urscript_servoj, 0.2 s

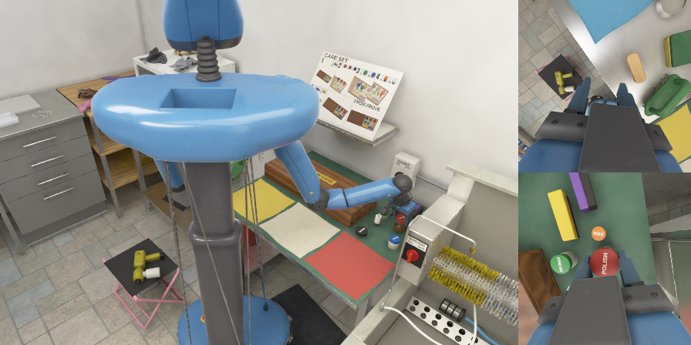R joints 87 19 90 11 -94 -35, 140 -722 922, 21 -25 -94, -77 -64 0, 49. L joints -1 14 114 -1 -109 1, 544 221 1007, 35 0 -94, -1 -100 0, 50. Torso joints 722. Base. Camera -1072 -182 1949, 83 4 -56, 5 -100 0
servoj([1.5244, 0.3312, 1.5655, 0.1947, -1.6382, -0.6040]) # right
rq_move(123) # right
servoj([-0.0245, 0.2526, 1.9964, -0.0172, -1.9033, 0.0091]) # left
rq_move(118) # left
set_torso([0.722])
set_base([0.000, 0.000, 0.0000])

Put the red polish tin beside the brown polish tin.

servoj([1.5257, 0.3194, 1.5310, 0.1925, -1.5907, -0.6138]) # right
rq_move(135) # right
set_base([0.000, 0.000, 0.0004])
